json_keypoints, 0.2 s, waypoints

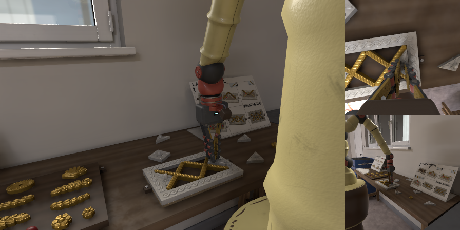R 440 -60 856, 2 -7 -100, -1 -100 7, 10. Base. Camera -51 256 1160, 91 -32 -27, -35 -94 -5
{"arm": {"points": [438.4, -51.2, 975.8, 440.6, -44.4, 855.0, 440.2, -74.7, 857.1]}, "base": [0.0, 0.0, 0.000]}

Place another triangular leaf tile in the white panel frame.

{"arm": {"points": [439.4, -59.1, 969.6, 441.0, -52.0, 849.4, 440.8, -72.3, 849.9]}, "base": [0.1, 0.1, 0.000]}
